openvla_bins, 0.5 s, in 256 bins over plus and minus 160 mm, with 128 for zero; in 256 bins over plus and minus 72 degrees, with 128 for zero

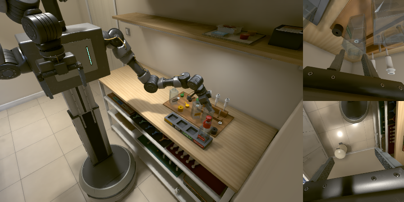R -309 -46 575, 2 79 61, 77 -41 50, 110. L 383 40 1022, 56 74 38, 26 -59 76, 46. Base. Camera 819, -2 -79 -61

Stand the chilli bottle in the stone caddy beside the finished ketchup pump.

128 128 128 128 128 128 255 128 123 123 127 128 127 55 128 128 128
